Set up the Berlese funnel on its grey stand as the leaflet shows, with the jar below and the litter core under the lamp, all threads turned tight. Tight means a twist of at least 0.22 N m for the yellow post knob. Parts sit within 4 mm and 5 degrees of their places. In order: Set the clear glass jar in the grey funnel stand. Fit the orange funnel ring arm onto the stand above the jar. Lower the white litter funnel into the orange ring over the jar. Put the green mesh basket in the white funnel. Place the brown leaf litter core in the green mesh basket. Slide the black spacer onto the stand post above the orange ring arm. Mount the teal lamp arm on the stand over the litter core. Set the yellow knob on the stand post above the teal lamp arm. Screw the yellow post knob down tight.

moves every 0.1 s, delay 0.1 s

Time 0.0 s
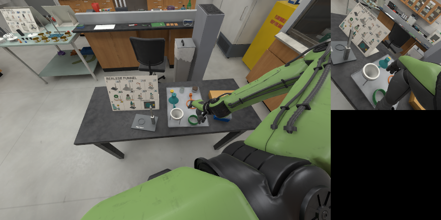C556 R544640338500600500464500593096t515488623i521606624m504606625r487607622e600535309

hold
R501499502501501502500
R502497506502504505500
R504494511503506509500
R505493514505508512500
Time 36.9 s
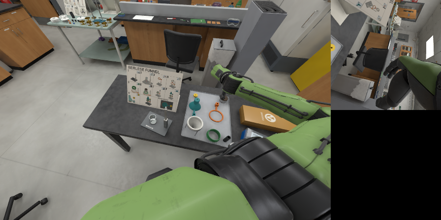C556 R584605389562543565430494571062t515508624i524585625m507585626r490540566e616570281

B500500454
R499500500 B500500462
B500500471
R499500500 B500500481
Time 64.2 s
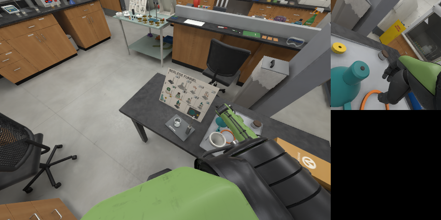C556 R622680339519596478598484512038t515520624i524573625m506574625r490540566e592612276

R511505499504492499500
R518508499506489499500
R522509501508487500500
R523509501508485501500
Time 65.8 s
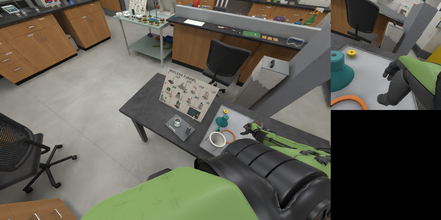C556 R642684329479596518568501573046t515517624i524578625m506577625r490540566e617583257

R499495473498493516500
R497499469498494515500
R495502467499495514500
R495504471500496510500
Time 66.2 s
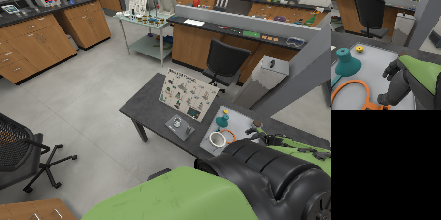C556 R641683317459590513560516579046t515517624i524578625m506577625r490540566e618581254

R496505479500497506500
R497503489
R499501497
R500500500500500500500
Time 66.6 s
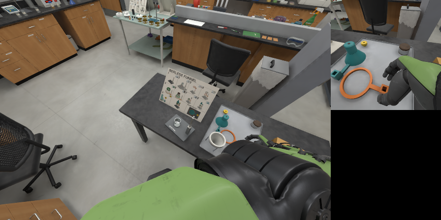C556 R639684310451587512556520581046t515517624i524578625m506577625r490540566e617583252

R500500500
R500501499
R500506499501501498500
R500512500503503497500
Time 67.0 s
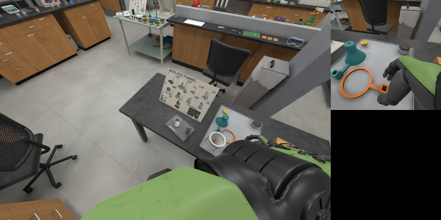C556 R639686310452587513556519580046t515517624i524578625m506577625r490540566e617584251

R499514500503504497500
R499514500503503497500
R500513500503502497500
R499511499502502498500
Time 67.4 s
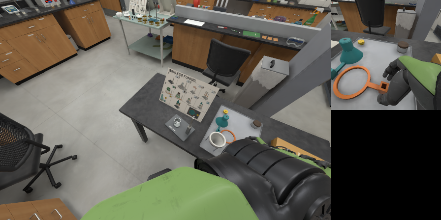C556 R639692310457588519561512578046t515517624i524578625m506577625r490540566e613591249

R499507500
hold
R500500500
Rt500506500i500496500m500496500
Rm500495500
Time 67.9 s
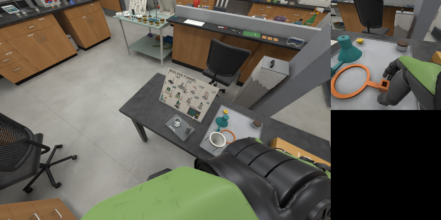C556 R639694310458588520562512578044t515518625i524577625m506577625r490540566e612593249

Rt500506500i500496500m500495500
Rt500505500i500496500m500495500
Rt500504500i500496500m500495500
Rt500504500i500496500m500495500
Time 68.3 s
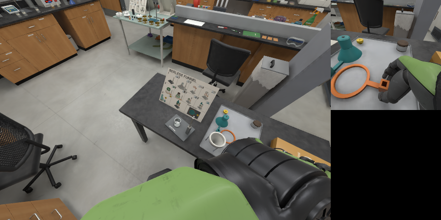C556 R639693310458588520562512578031t515525625i524571625m506570625r490540566e612593249

Rt500504500i500496500m500495500
Rt500505500i500496500m500495500
Rt500505500i500496500m500495500
Rt500500499i500496501m500500499
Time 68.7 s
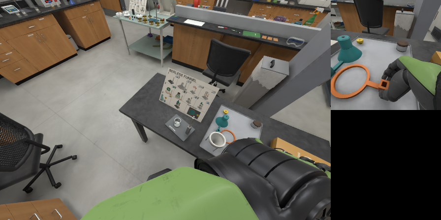C556 R639693310458588520562512578023t515528625i524567625m506566626r490540566e612593249

Rt500499499i500496500m500500499
Ri499495500
Rt501507499i499496499m500497499
Rt502523494i498491497m499490497r500501498
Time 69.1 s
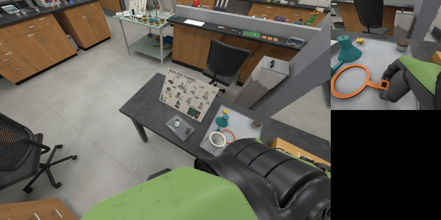C556 R639693310458588520562512578022t515527624i524563626m506565625r490540566e612593249

Rt504535486i498485494m499485493r500500497
Rt505537483i497482492m499483492r500500497
Ri497481493m499482492r500500497
Rr500500497
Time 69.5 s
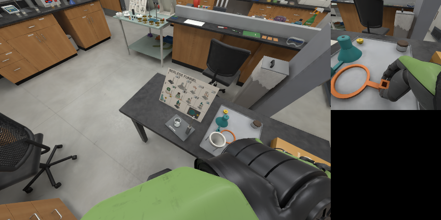C556 R639693310458588520562512578018t515531624i523563625m506564625r490540562e612593249

Rr500500497
Rt505535484r500501497
hold
R500499500r500501497
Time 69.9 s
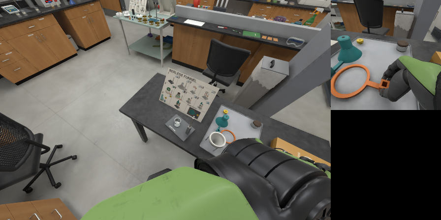C556 R639693310458588520562512578018t515531624i523563625m506564625r490541558e612593249

R500495500499498500500
R500490501499495501500
R500486501500493501500t504535484r500501499
R500486500499493501500
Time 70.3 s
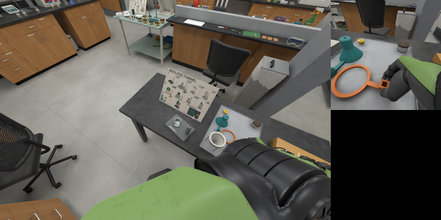C556 R639691310456588517558513581018t515531624i523563626m505564625r490542556e614590249

R499488500499494501500
R499491500500495501500
R500494500
hold
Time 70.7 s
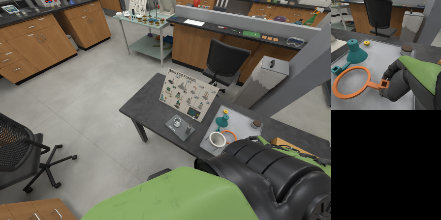C556 R639686310454588513550514585018t515531624i523563626m505564625r490543556e616586251

hold
R499499500500500500500
hold
hold
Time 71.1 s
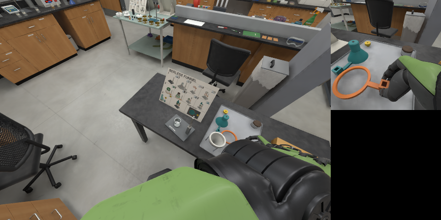C556 R639686310454588512550514585018t515531624i523563626m505564625r490543556e616586251

R500499500
R500494500e500496500
R500486500e500487500
R499479500e500480500
R499476499e500477500
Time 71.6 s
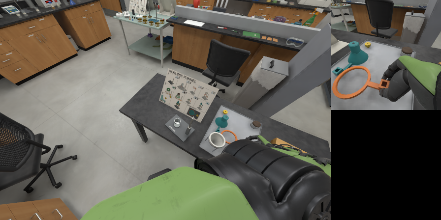C556 R639686310454588512550514585018t515531624i523563626m505564625r490543556e616586251

R499477499e500478500
R499483499e499484499
R499492500
R500498500t503535484i498480492
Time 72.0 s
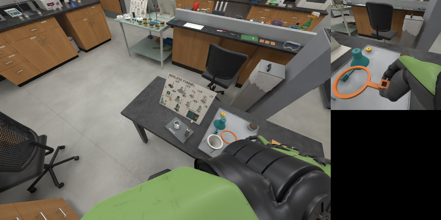C556 R639686310454588513550514585018t515531624i523563626m505564625r490543556e616586251

hold
hold
hold
B500500499
